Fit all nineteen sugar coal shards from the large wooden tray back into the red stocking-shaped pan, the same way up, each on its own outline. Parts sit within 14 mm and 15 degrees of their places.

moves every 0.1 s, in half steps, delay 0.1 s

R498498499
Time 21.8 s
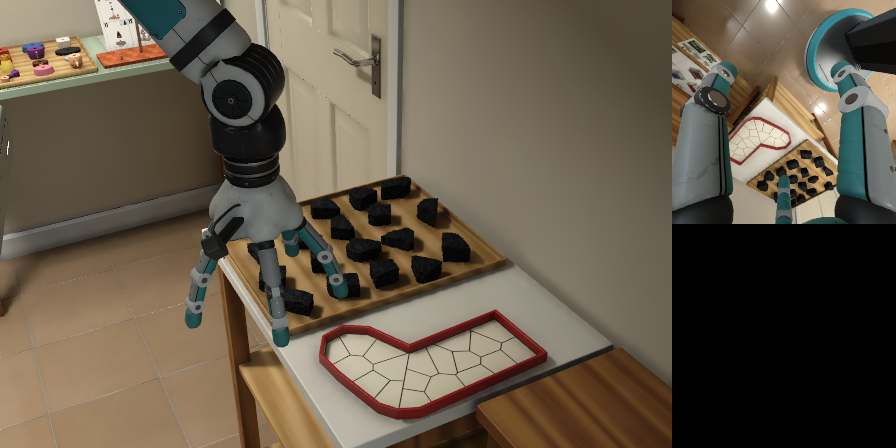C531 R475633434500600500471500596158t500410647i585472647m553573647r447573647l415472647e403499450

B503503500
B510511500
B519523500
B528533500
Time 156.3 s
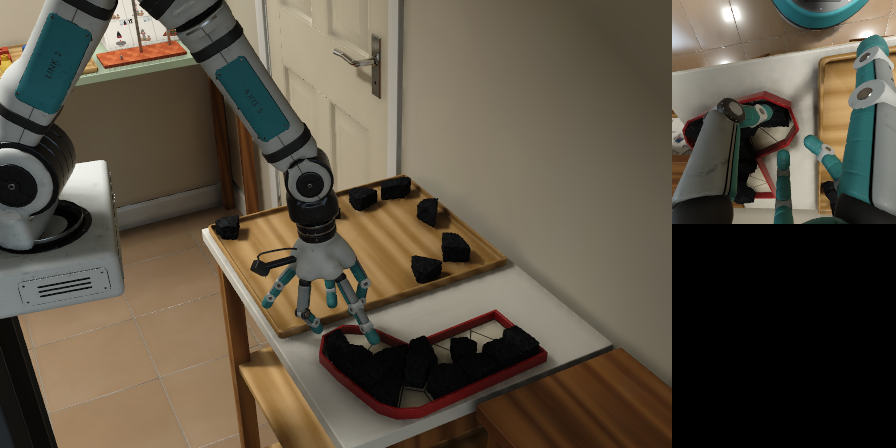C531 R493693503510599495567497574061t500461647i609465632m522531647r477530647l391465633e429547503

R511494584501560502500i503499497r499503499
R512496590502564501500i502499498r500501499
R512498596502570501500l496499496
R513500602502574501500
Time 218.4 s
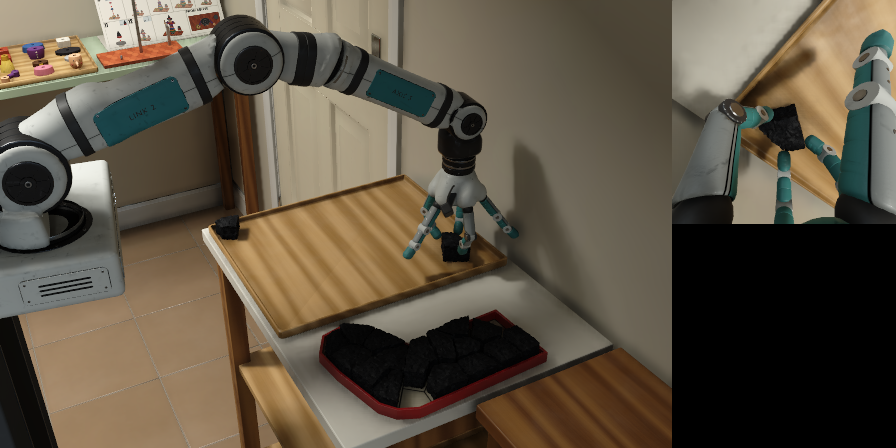C531 R551699561500600500470500595053t500467647i610464632m521529647r479529646l395464635e463595529

R501498498t500502499i502499498r501499500l493499495
Ri501500499m499499499l495500496
hold
R501498498i500501500l499502499
R501492498
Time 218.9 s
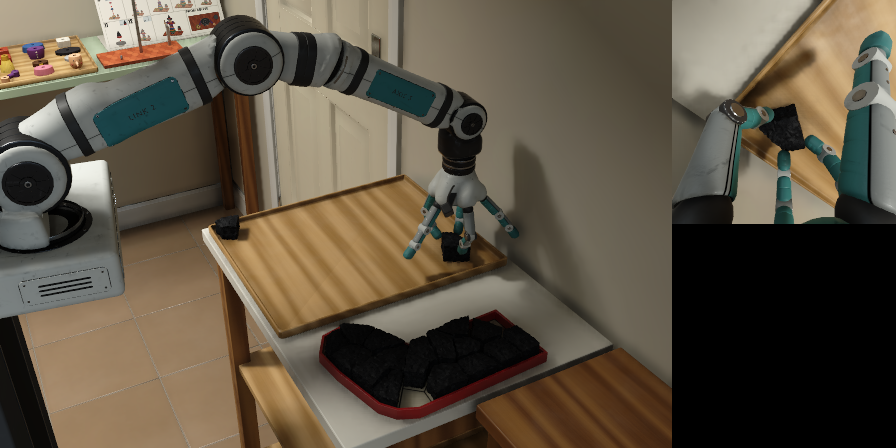C531 R551699561500600500470500595054t500467647i608465633m521529646r479529647l394464635e463595529

R499476498500500500500
R498460493500504500500i502499498r501499499l499501500
R500448484500518500500
R504448468500536500500
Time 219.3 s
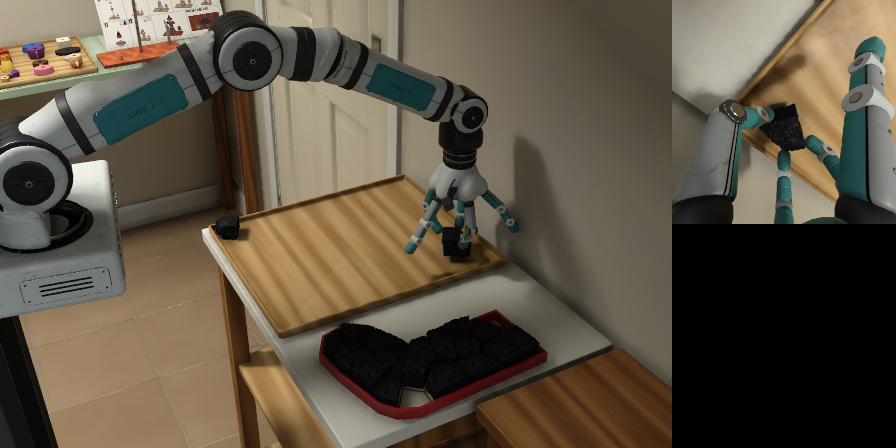C531 R552694560500600500473500596054t500467647i606466635m521529646r479529647l394466635e462591528

R507452450500558500500
R508460436502578501500
R512474429502588501500
R513488427500590500500
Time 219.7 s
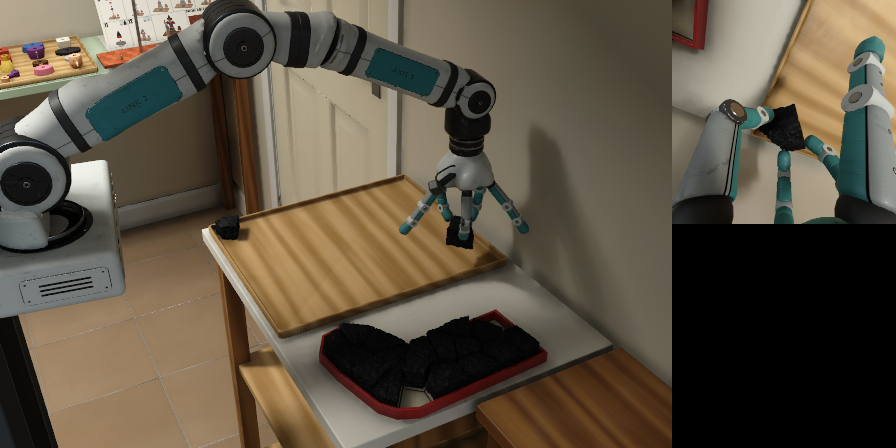C531 R554684549501600500521499598054t500467647i606466635m521529646r479529646l394466635e461585521

R513494427500592500500
R510496428500592500500
R511498426499592502500
R511498426500592500500
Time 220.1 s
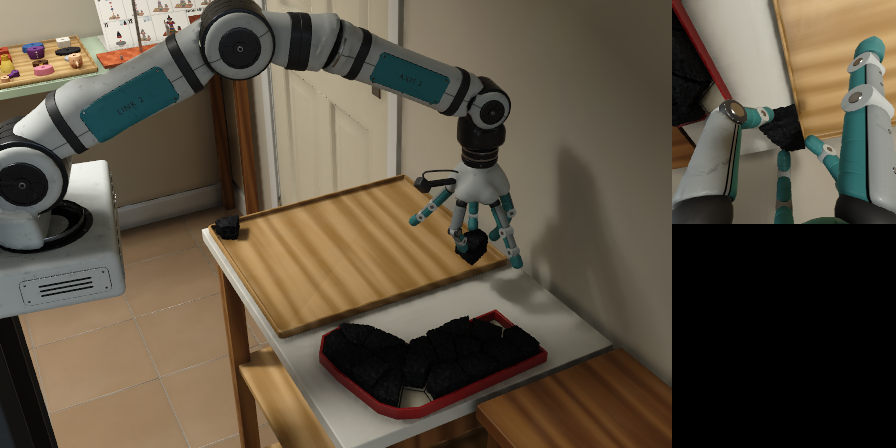C531 R557684534500600500579500561054t500467647i606466635m521529646r479529646l394466635e463584514

R513498427500592500500
R512496429500592500500
R512498429500592500500
R510498428500590500500
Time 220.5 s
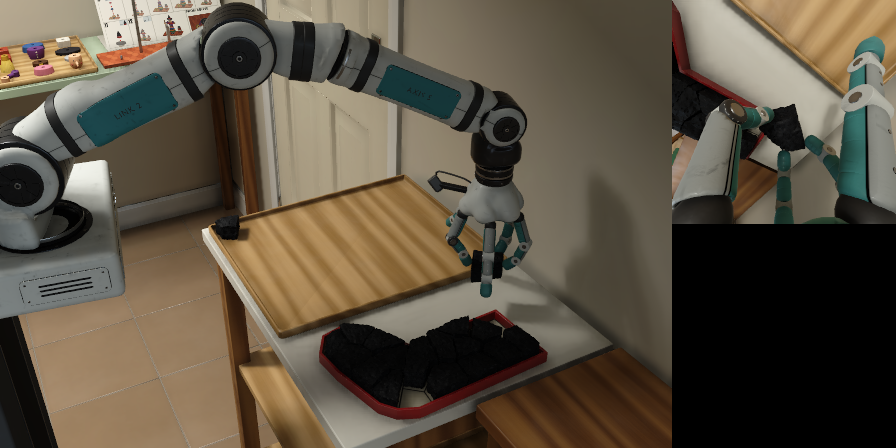C531 R560684518500600500600500496054t500467647i606466635m521529646r479529646l394466635e464586507

R508498436500582500500
R507498448500568500500
R505498466501544498500
R501498482499522498500
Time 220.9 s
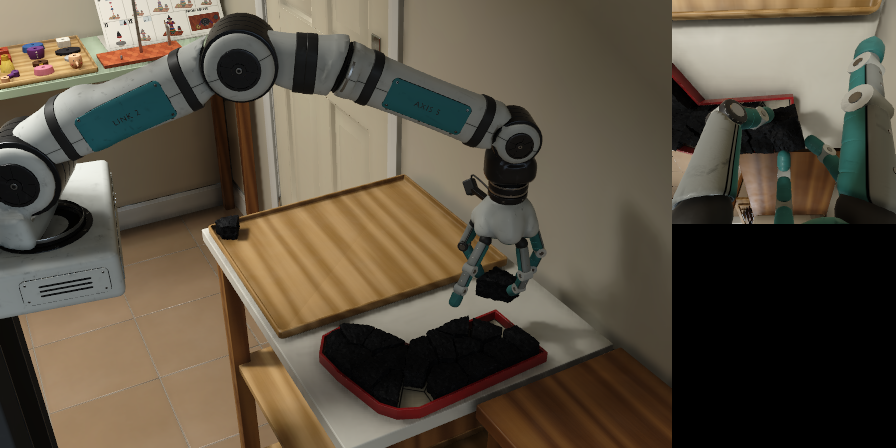C531 R562684505500600500582500443054t500467647i606466635m521529646r479529646l394466635e465587502

R500496494498508499500
hold
hold
hold
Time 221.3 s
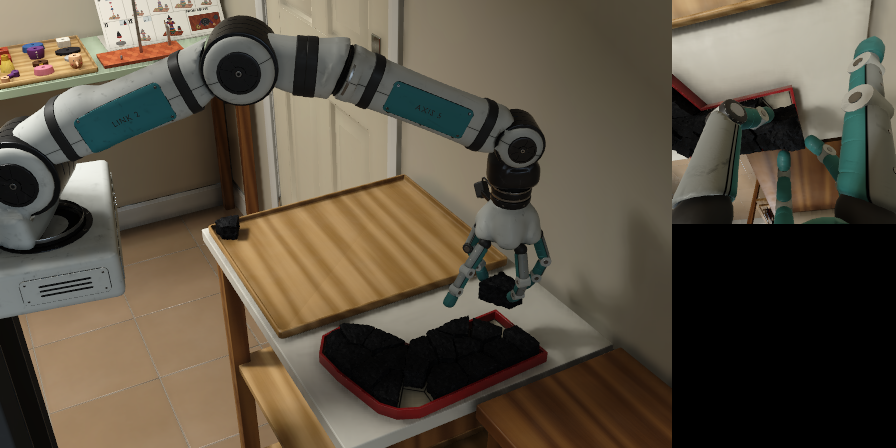C531 R562684504500600499578500438054t500467647i606466635m521529646r479529646l394466635e465587502

hold
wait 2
R495508505495504505500
R494520509489508510500
R497526510486506513500
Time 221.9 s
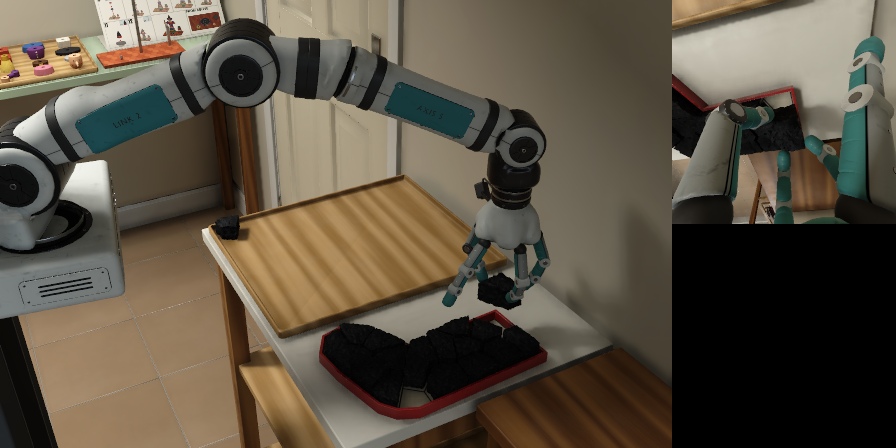C531 R562686505497600496576500435054t500467647i606466635m521529646r479529646l394466635e467591503

R502522509487502511500
R501522504490500508500
R498520501493500504500
R496516499
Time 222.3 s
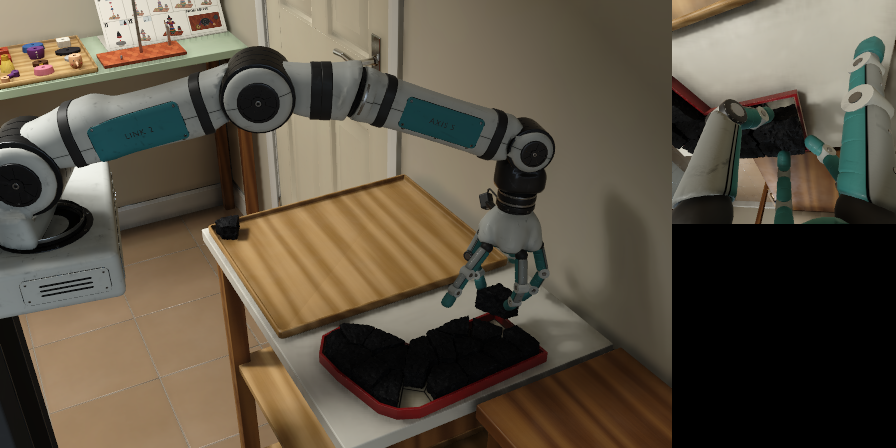C531 R562691506490599488576500435054t500467647i606466635m521529646r479529646l394466635e470601506

R497512497
R494510492500502500500
R492510490500504500500
R494510492
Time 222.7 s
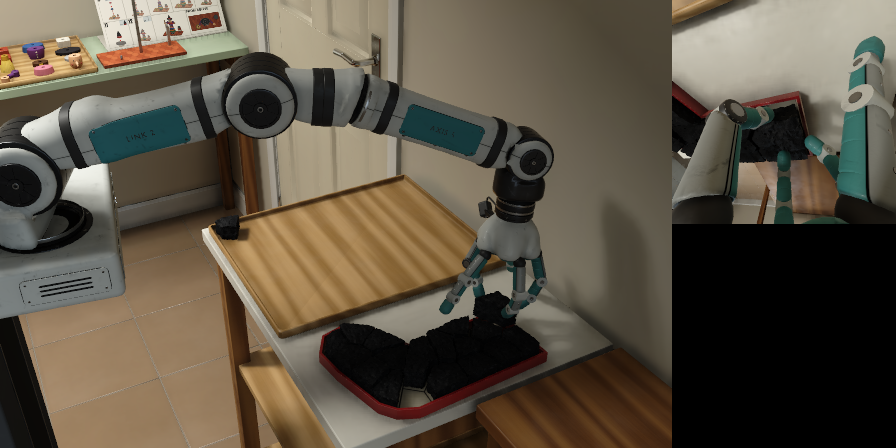C531 R561694505490599487575499434054t500467647i606466635m521529646r479529646l394466635e470602506

R495512497
R496514499
R498512499
R500510500
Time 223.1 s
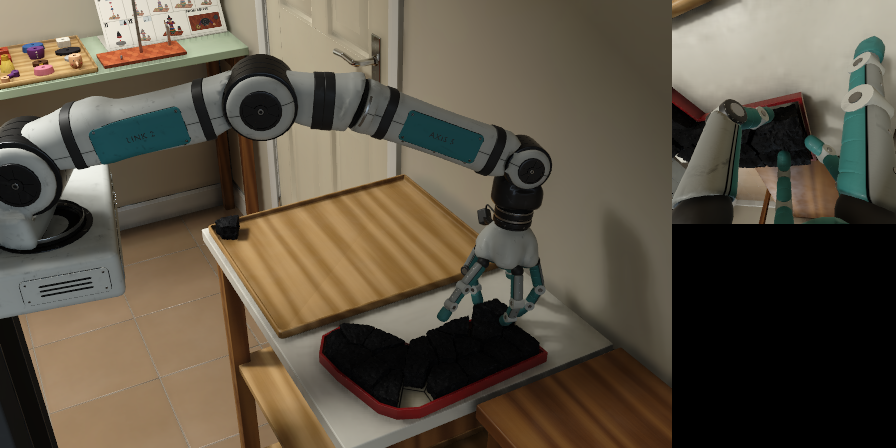C531 R561697504489599487575500433054t500467647i606466635m521529646r479529646l394466635e471603506

R499506502
R499502502
hold
hold
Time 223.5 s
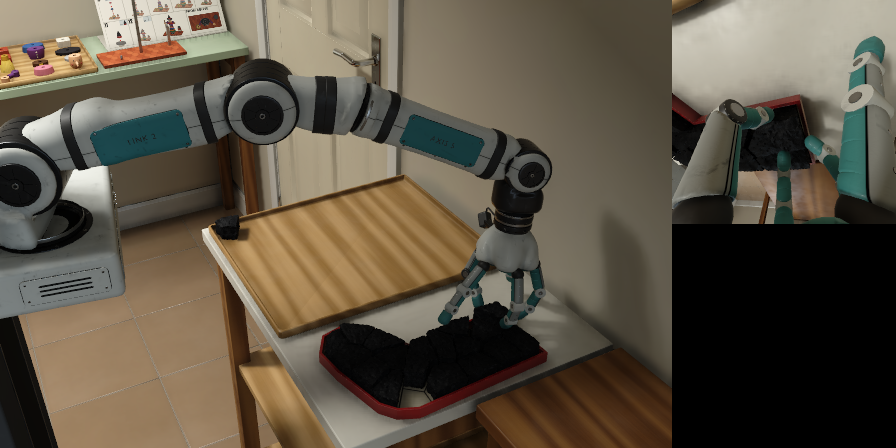C531 R561698505490599487575499433054t500467647i606466635m521529646r479529646l394466635e471604506

R496498499i502499498m499500500
R497498497t500501500i501500499r501500500
R495496495t500499500i501500500m501500500r499500500
R492496492m501500500r499501500
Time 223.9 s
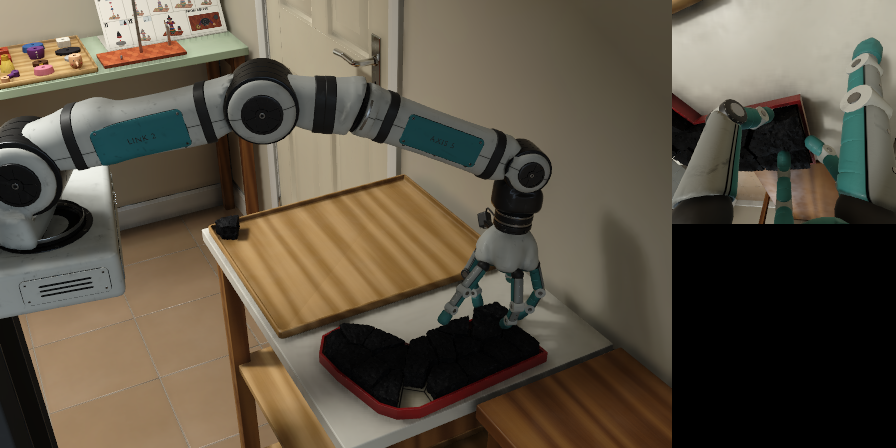C531 R561698504489599487575499433054t500467647i605466637m521529646r479529646l394466635e471603506

R492494492t500499500m501501500
R495492495t500497500m501502500r499502500l499500499
R495490497t500495500i500500501m502504500r498503500
R496486501t500495500i501500500r498503500l498499499
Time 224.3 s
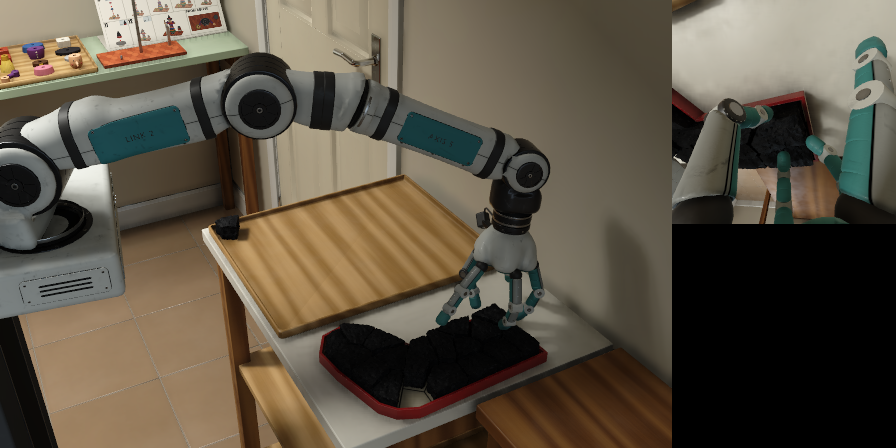C531 R560697503490599487575499433059t500464647i606466635m523531646r477531646l394466635e470601505

R490482506500496500500t500496500i503499498l497499498
R478482513500492500500i504498496l496499497
R456482528501484498500i505498495m500499500l496499496
R433482545501476498500m500499500l497499497
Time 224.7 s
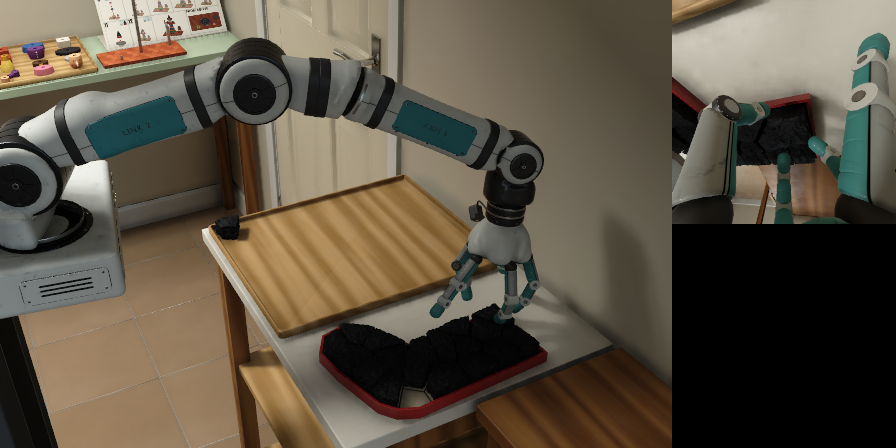C531 R555694506491599487579499439065t500460647i608465634m524533646r476533646l390464632e467592507

R411486556500468500500l497499497
R401492563502464501500
R393496569502460501500
R388498574502458501500
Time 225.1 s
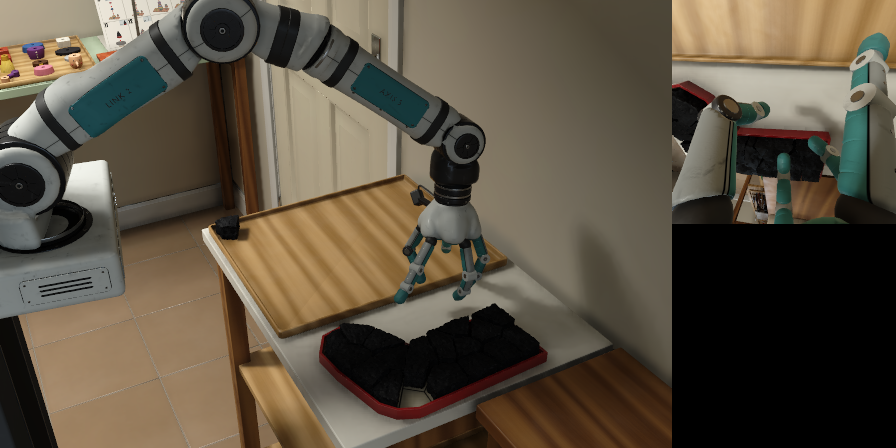C531 R535692520496599486592499462065t500460647i608465634m524532646r476533646l389464631e455572513

R385498576502458501500l497499497
R384498573502458501500
R384500573504458501500
R386500574503458503500
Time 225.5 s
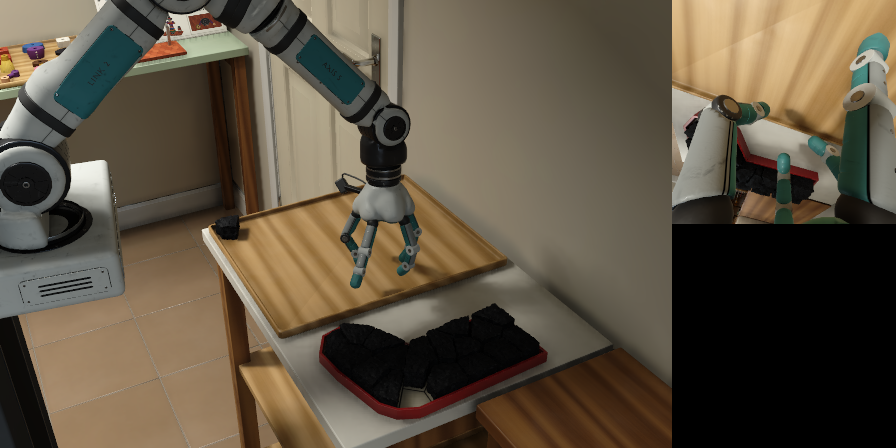C531 R507692539501599487600499498065t500460647i608465634m524532646r476533646l389464631e441558521

R386498574501458502500
R386498574503458503500
R386498574503458503500
R386500572503458503500
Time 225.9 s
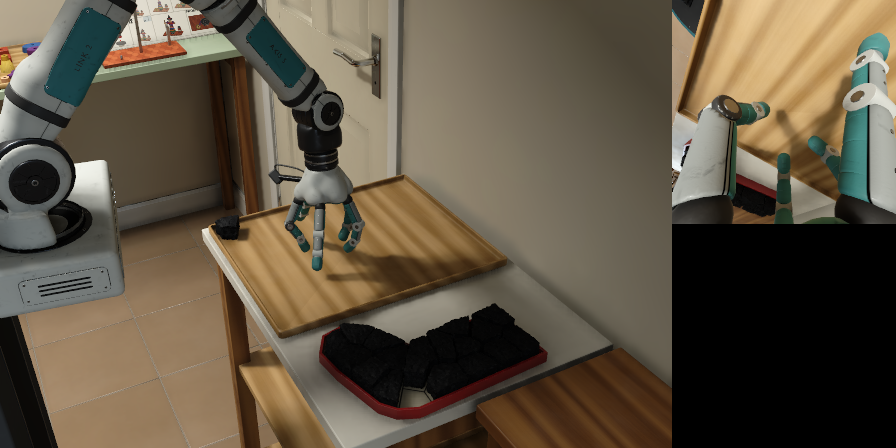C531 R485692554504599488597499526065t500460647i608465634m524532646r476533646l389464631e428551527

R386500572503458503500
R388500574503458503500
R388500574501458502500
R388502574501458502500
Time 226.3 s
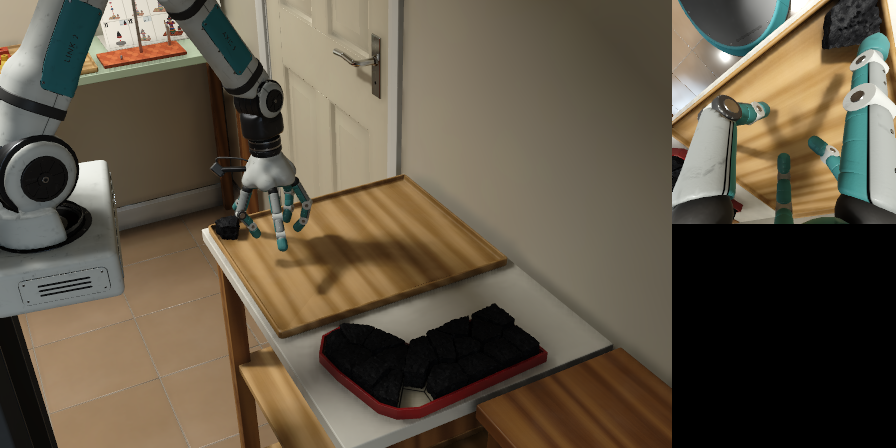C531 R460693570506599491583500555065t500460647i608465634m524532646r476533646l389464631e415547533

R396506568503462503500
R410506559503466503500
R435504543503476503500
R463504523501486502500
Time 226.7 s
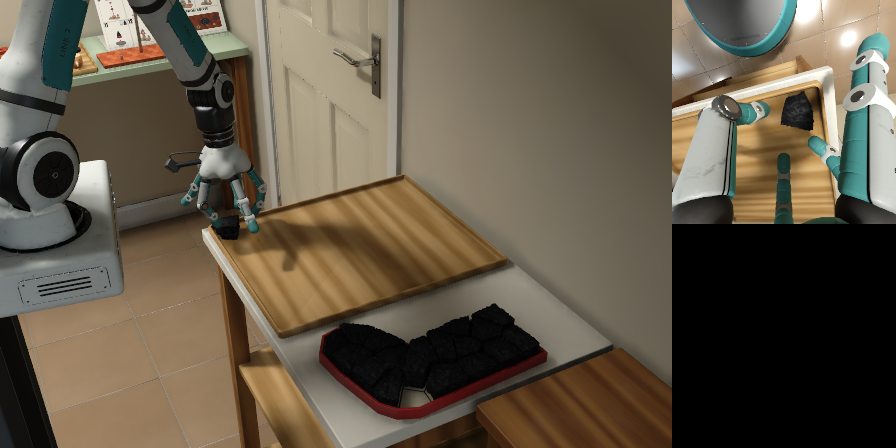C531 R441694583508600494567500574065t500460647i608465634m524532646r476533646l389464631e407547538

R485502509
hold
hold
hold
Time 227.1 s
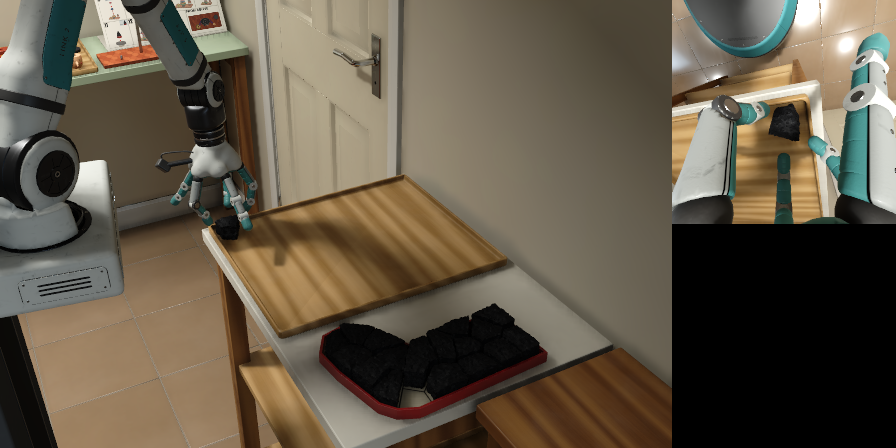C531 R439694585507600494565500576065t500460647i608465634m524532646r476533646l389464631e407547539

hold
hold
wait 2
R502506501t500504500i505498495m498498500r502498500l499499498
R504514501502502501500t500505500m497497500r503497500
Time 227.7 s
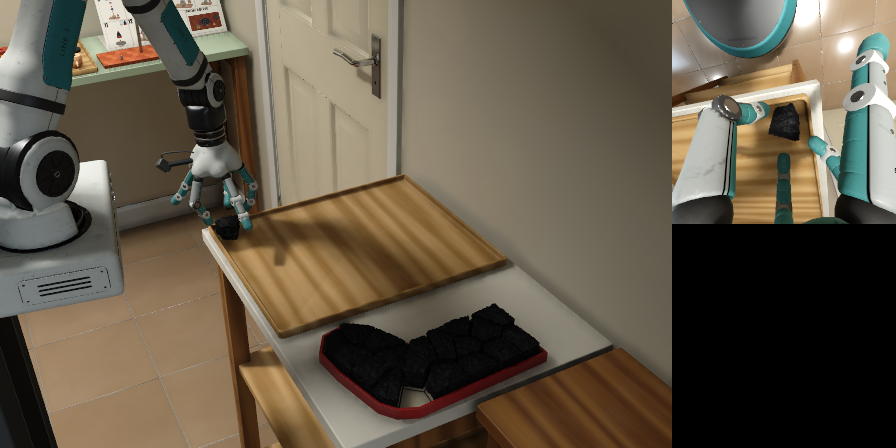C531 R439695585507600494565500576064t500460647i608465633m524532646r476533646l389464631e407548539

R504520501t500505500m497497500
R502520499500502500500t500505500i504499496m497496500r502497500
R501516498t500505500m498496500r502496500
R501512498t500505500m498496500l496499496
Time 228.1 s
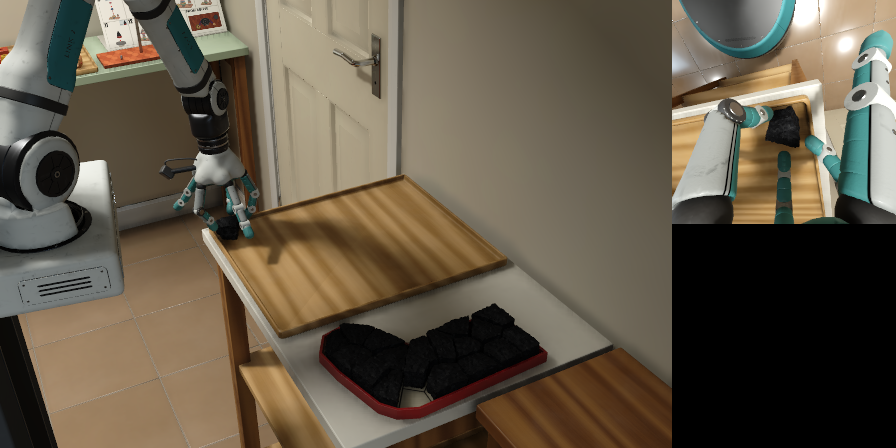C531 R440700585506600494566500575053t500467647i609465632m520528646r479529646l391464633e409550543

Rt500505500m497496500r502497500
Rt500505500m497497500r503497500
Rt500505500m497496500r503497500
Rt500505500m497496500r503497500
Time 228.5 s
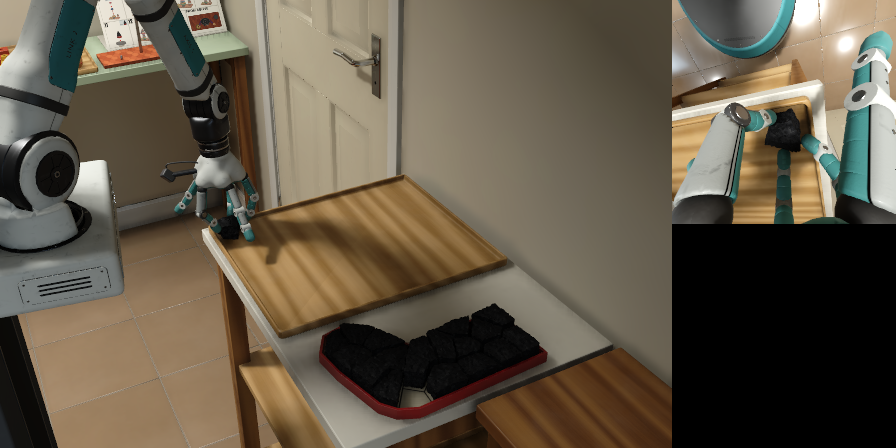C531 R440700585507600494566500575043t500473647i609465633m518525647r482525646l391465633e410550543

Rt500500499m501500500r502496500
Rt500503499i503499497m499498499r501499500l497499497
R499498498t500503498i501499499l498500498
R499492498i501500499m498498499r500500499l499500499
R499476498i500500499
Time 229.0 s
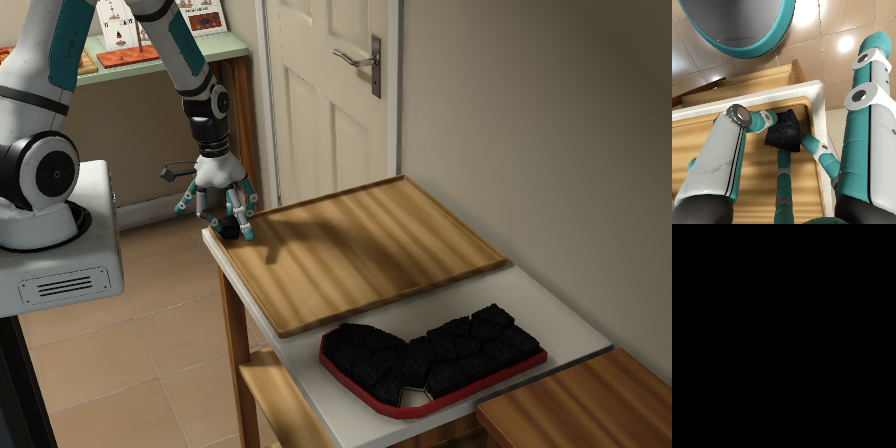C531 R440699585506600494566500575042t500474647i608465633m518524647r482525647l393465635e409550543

R502462492500504500500
R514452477500518500500
R530448456500534500500
R550452428500554500500i503499497r501498499l498499498
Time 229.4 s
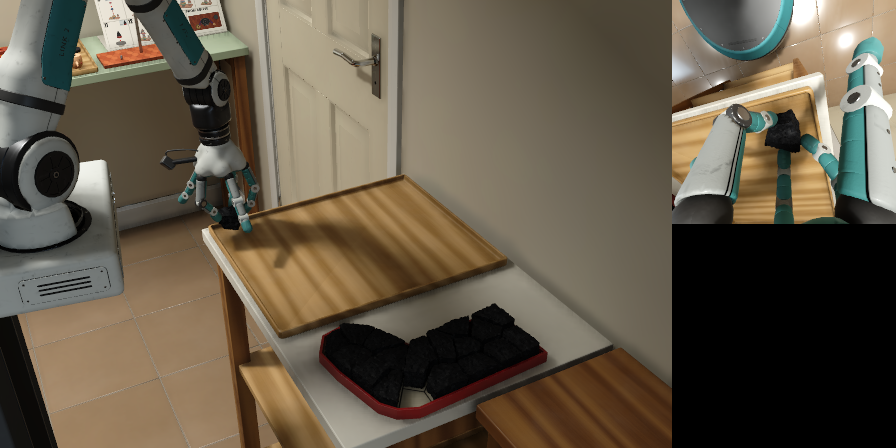C531 R443691580506600494576500565042t500474646i605466636m517524647r482525646l394466635e407545534

R564460405500572500500
R573476393500580500500
R576488391500584500500
R576496390498586499500
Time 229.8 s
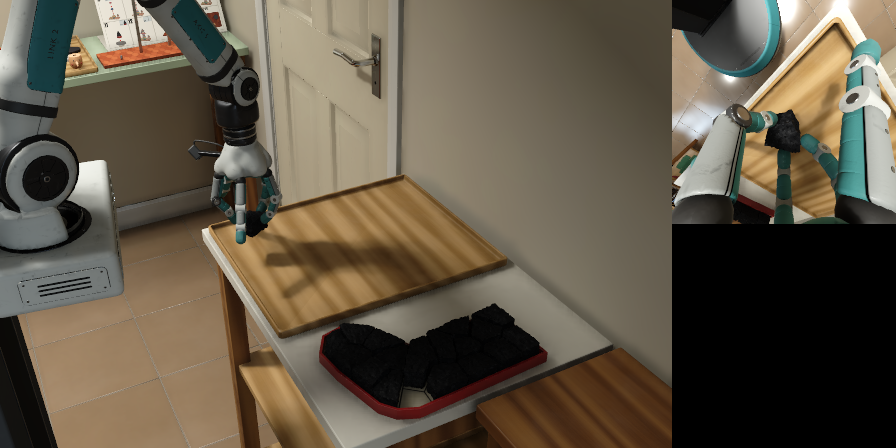C531 R458685559501600493599500513042t500474646i604466637m517524647r482525646l395466636e410542522

R576498390498586499500
R576500390498584499500
R577500388498584499500
R577500388498586499500
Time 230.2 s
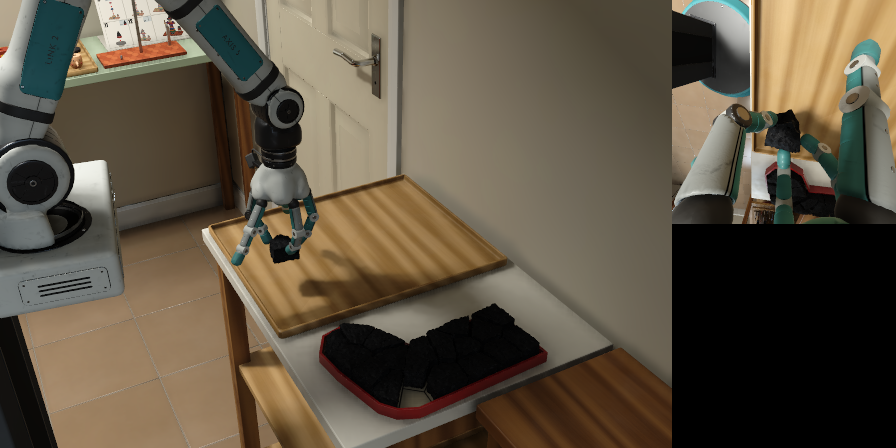C531 R475685535495600494587501450042t500474646i604466637m517524647r482525646l395466636e419543514

R577498388498586499500
R577498388498584499500
R577500388498584499500
R576500390499584498500
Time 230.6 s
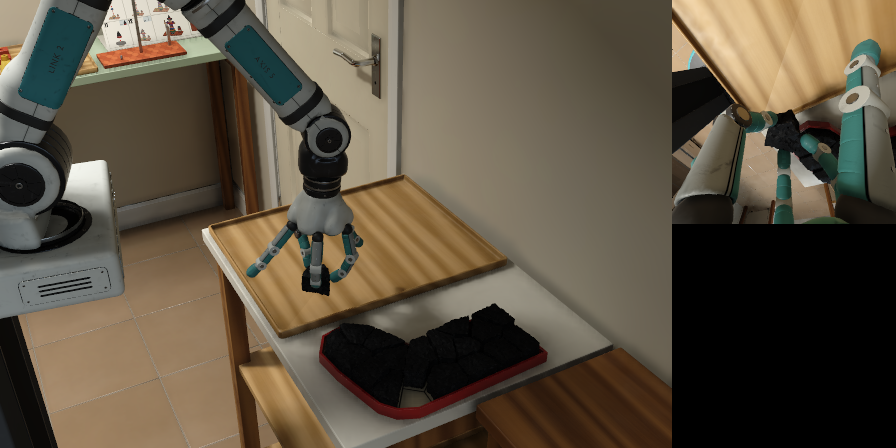C531 R492685511491600498539502408042t500474646i604466637m517524647r482525646l395466636e429547505

R577500388498584499500t500502500m498498499r502499500
R575500387498586499500
R574500389498586499500
R574498389498584499500
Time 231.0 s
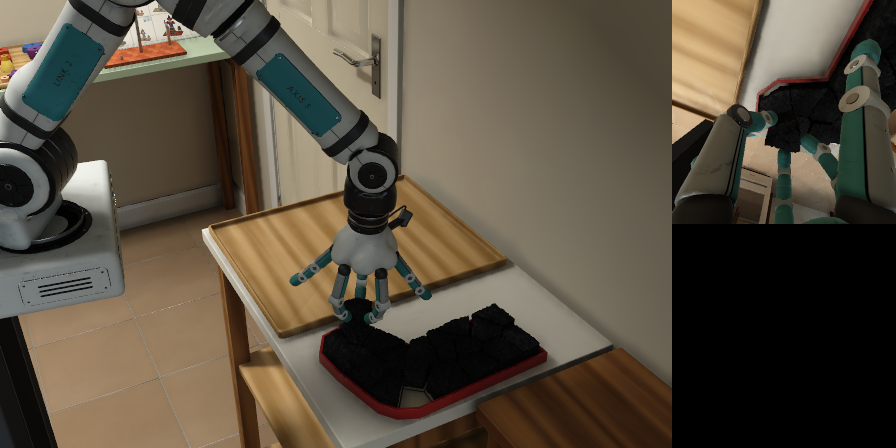C531 R508685487491600503475501403042t500473647i604466637m517524647r482525647l395466636e439554494

R573498393498582499500
R564500405498572499500
R554500421499560498500
R534498449499540498500
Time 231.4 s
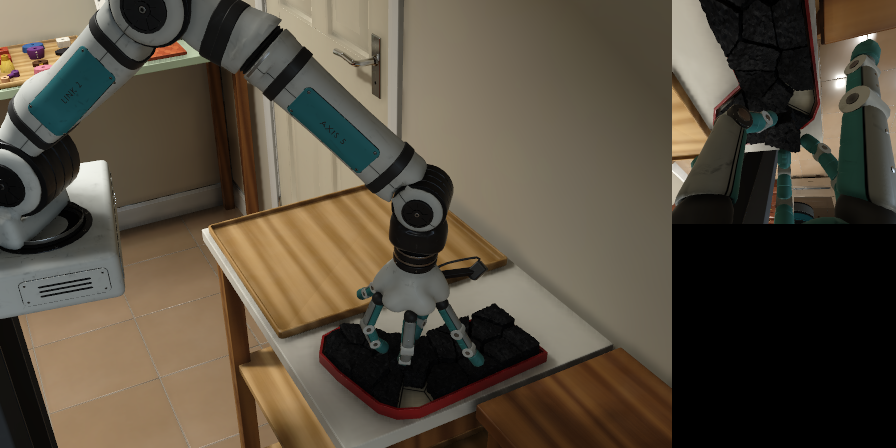C531 R524685464494600507425501433042t500473647i604466637m517524647r482525647l395466636e447563483

R517498475498520499500
R504498493
hold
R498498501499500498500
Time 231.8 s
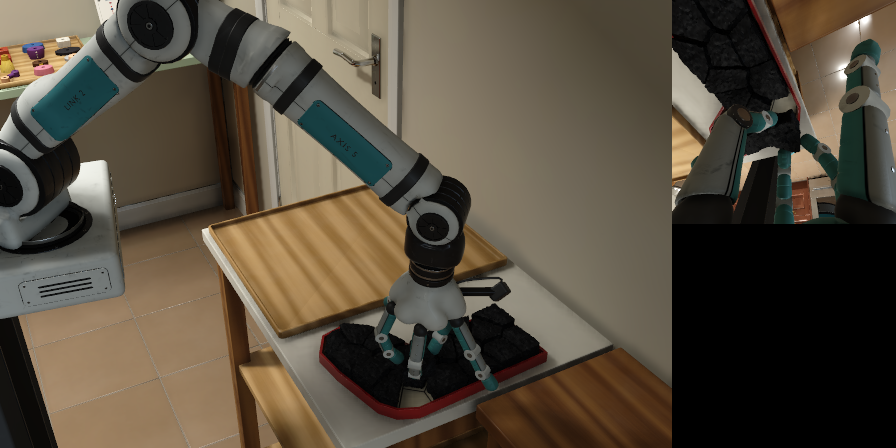C531 R525685463494600507422500438042t500473647i604466637m517524647r482525647l395466636e448565482

hold
hold
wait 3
R498496501
hold
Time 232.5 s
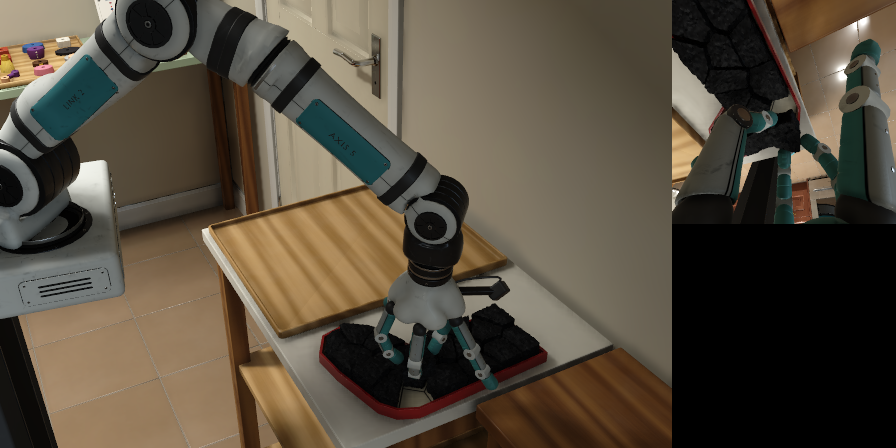C531 R525685463495600507422500438042t500473647i604466637m517524647r482525647l395466636e448564482

hold
R498498499502500501500
hold
R498498499500500500500
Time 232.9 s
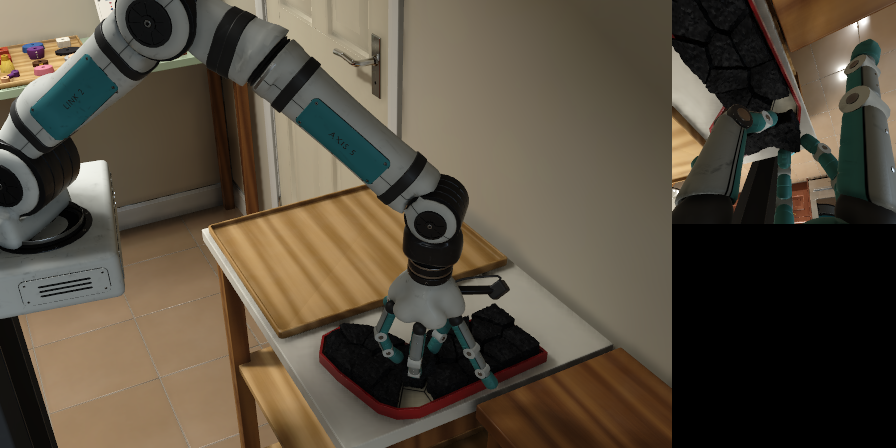C531 R525685463495600507422501438042t500473647i604466637m517524647r482525647l395466636e448564482

hold
hold
hold
R499510498500498500500
R499522496500496500500
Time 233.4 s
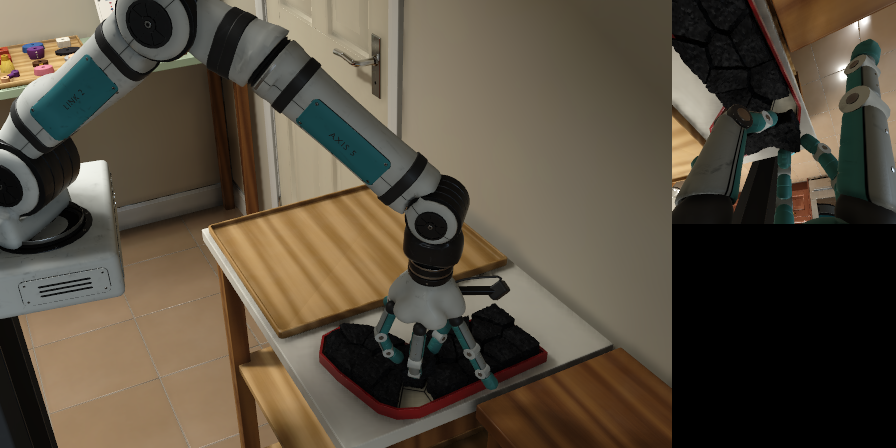C531 R525685463495600507422500437042t500473647i604466637m517524647r482525647l395466636e448565482

R499528498
R498526499
R498522499
R498520501
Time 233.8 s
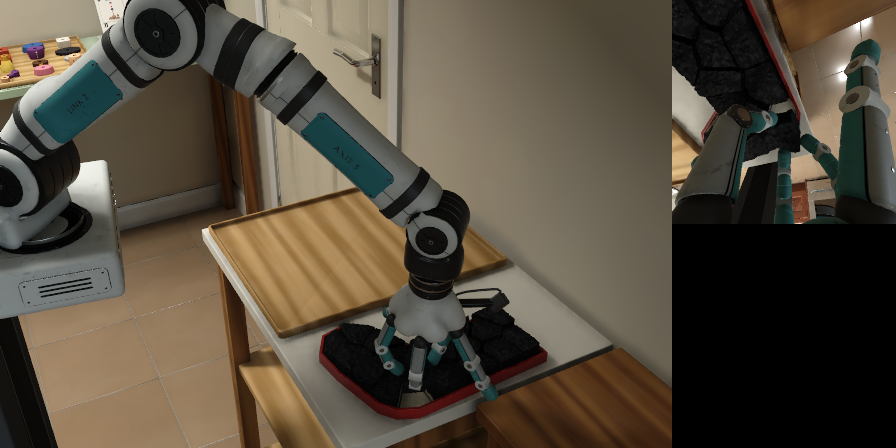C531 R525691462494600507423500436042t500473647i604466637m517524647r482525647l395466636e450568481

R498518501
R497516503502500499500
R497510503506500500500
R495504503510500501500
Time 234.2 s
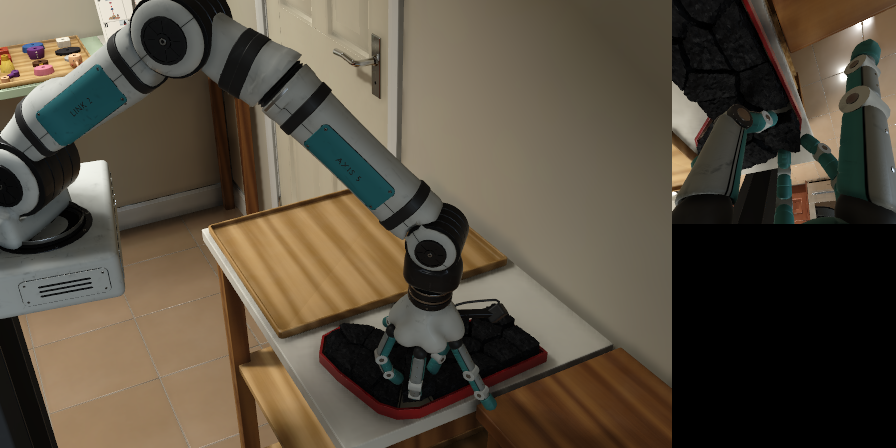C531 R525695463495600508423501436042t500473647i604466637m517524647r482525647l395466636e452570480

R496506501516502502500
R497510495518502501500
R498510493518500501500
R498508493518500503500
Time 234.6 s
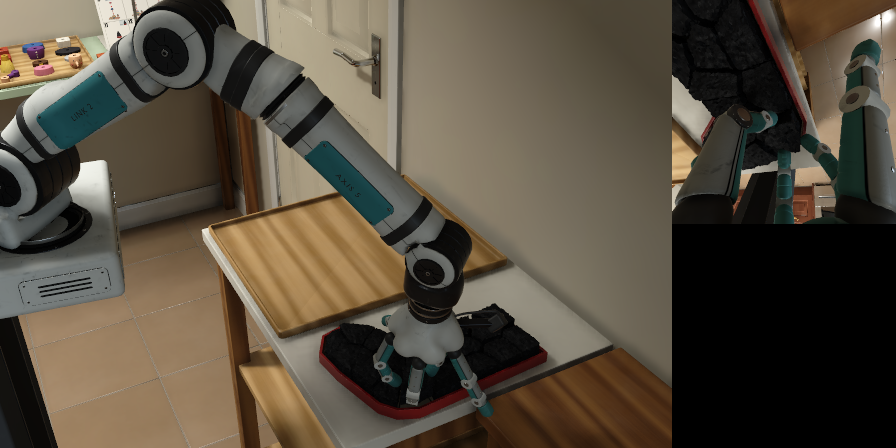C531 R525698463494598520422508437042t500473647i604466637m517524647r482525647l395466636e453573476

R500506494514500502500
R499506496508500500500
R497504495
R499502498
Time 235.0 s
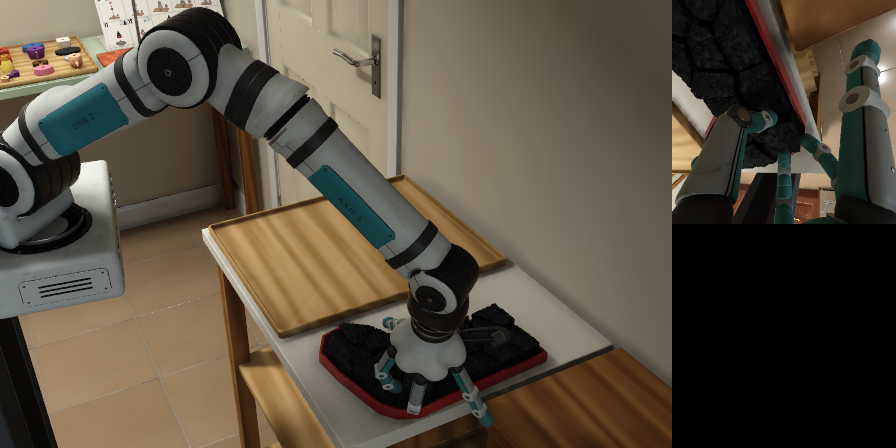C531 R525699462493596528422512438042t500473647i604466637m517524647r482525647l395466636e454576473

hold
hold
R498498501t500502499i504499497m499499499r501499499l498499498
Rt500501500i501500499m500499500l499500499
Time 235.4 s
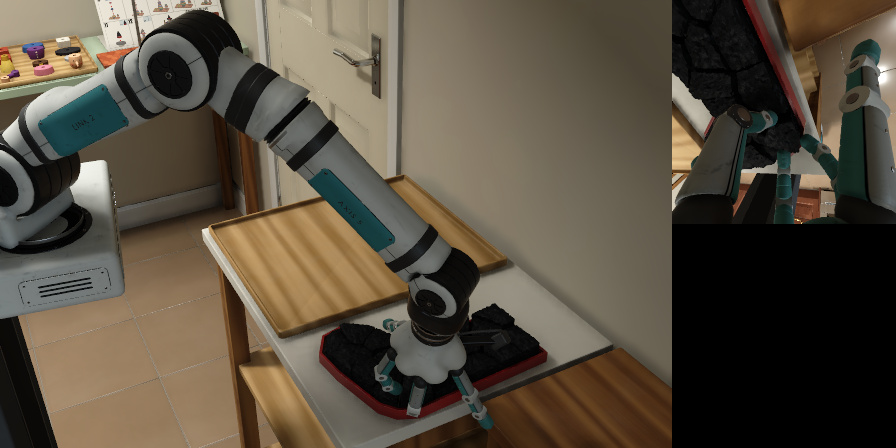C531 R525700461493596528422512438042t500473647i604466637m517524647r482525647l395466636e454577473

R498496506t500499500i500500501m500501500r500501500l499500500
R497494510m500501500l499500499
Rt500499500m501501500r499501500
R497494505t500499500m501501500r499501500
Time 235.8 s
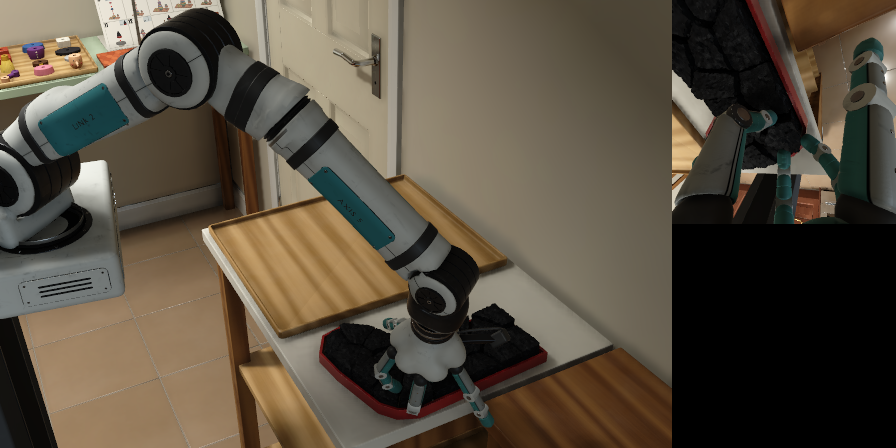C531 R525699463493596528422512438045t500472647i604467637m518525647r481526647l395466636e454576474

R497490503t500497500m502503500r498503500
R497480503t500491499i505498496m504505500r496505500l497499498
R497450505499498498500t500489499m506507500r495508500l495498496
R499418512497492495500t500488500m507508500r494509500l494498495
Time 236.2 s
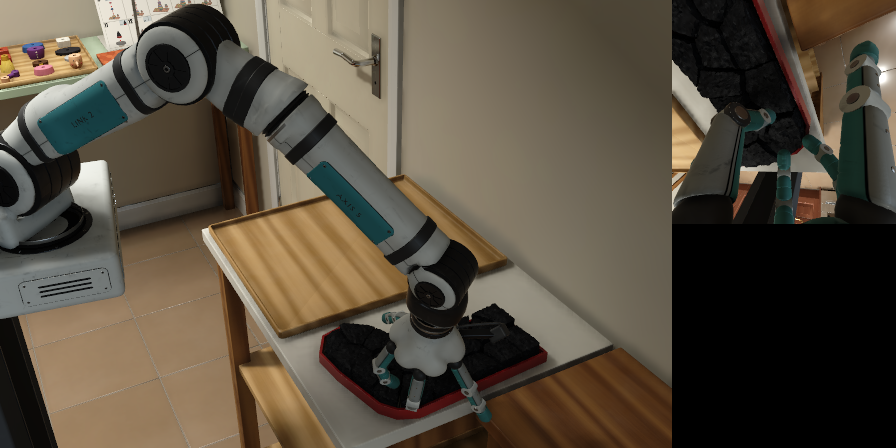C531 R524694464493596528423513438057t500465647i606466635m521530647r478531647l392465634e452572475

R501400527493478486500t500489500i505498496m507509500r493510500
R501400546491466479500t500489500i504499496m507510500r493509500l497499497
R501422558491458473500t500489500i504499496m507510500r493510500
R502450565492452467500t500489500m507510500r493510500
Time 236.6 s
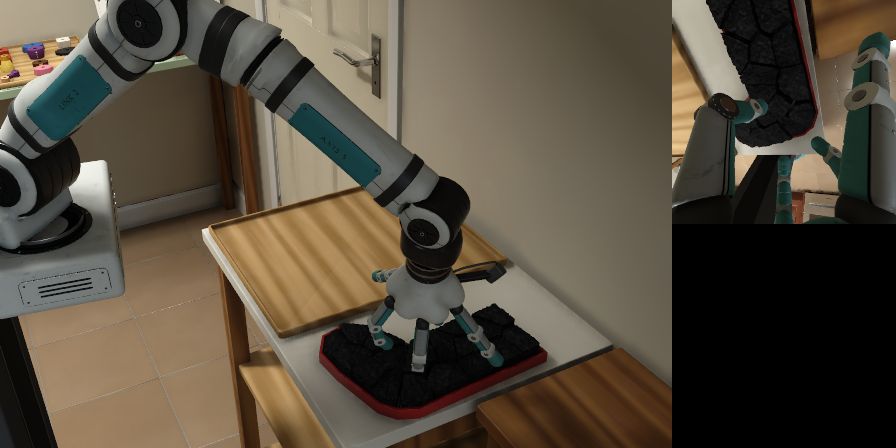C531 R525676470500598522438518424081t500452647i608465633m528539647r471540647l389464630e442558483

R502476565495448464500t500489500i502499498m507510500r493510500l498499498
R502492563499448465500t500489500i505498496m507510500r493510500
R502500556502454468500t500489500m507510500r493509500
R503500546503464472500t500489500i504499496m507509500r493509500l499500499
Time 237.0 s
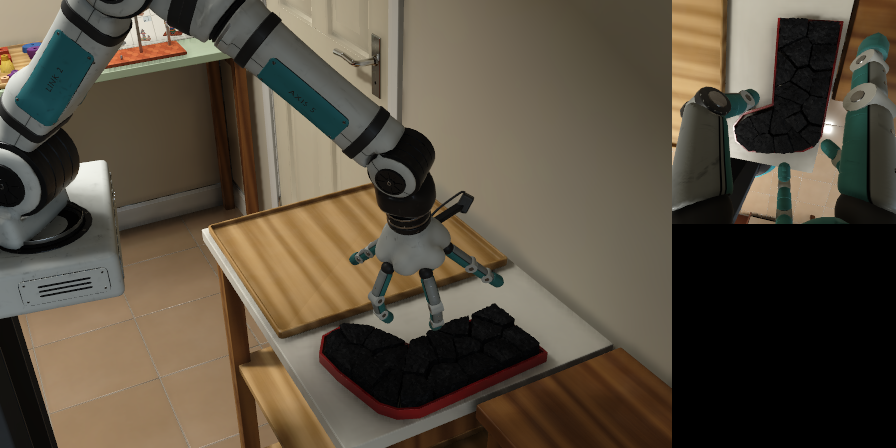C531 R527672486519595524481527406113t500437647i611464631m538552647r462553647l388463629e434551489

R501498529505476483500t500489500m507509500r493509500
R500498515504486491500t500489500m507509500r493510500
Rt500488499m507510499r493510499
R498498501t500487499m507510499r493510499l498499498
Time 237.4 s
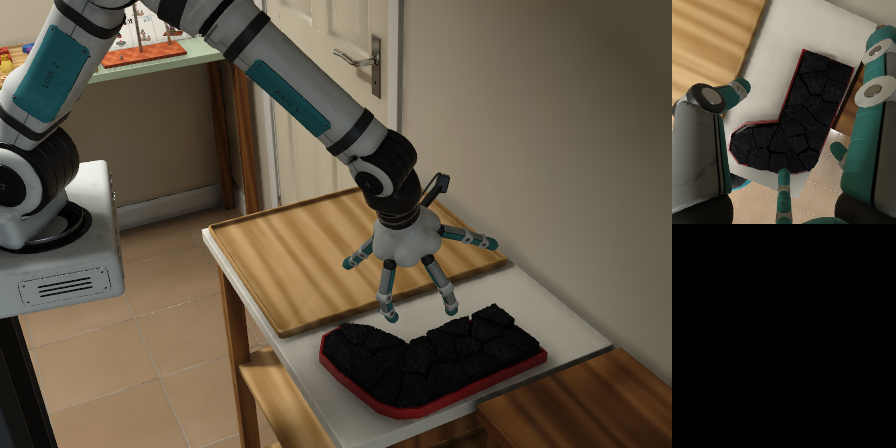C531 R527672490525593528495530405137t500425647i612464630m545562647r454563647l389464631e433551490

Rt500491500r495506500
R498498499t500496500m502503500r498502500
Rl499500499
Rm499499500r501498500
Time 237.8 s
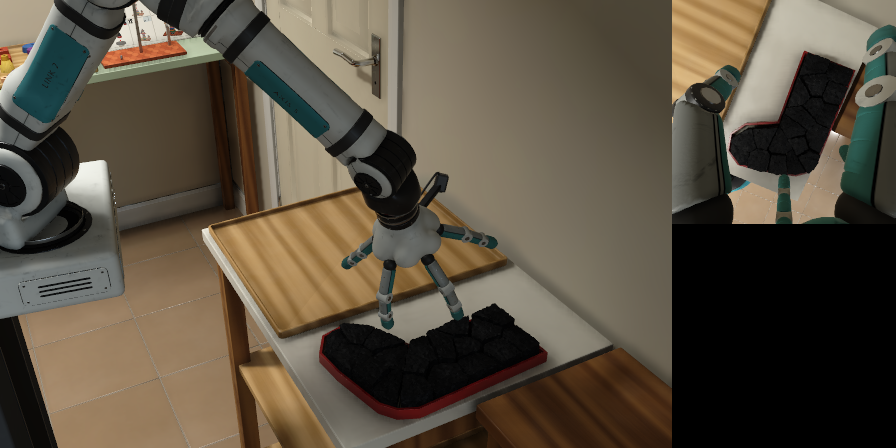C531 R527672491525593529495531405156t500415646i612464629m551570647r449570647l388463629e433551490

Rr501499500
R499498498
hold
hold
hold
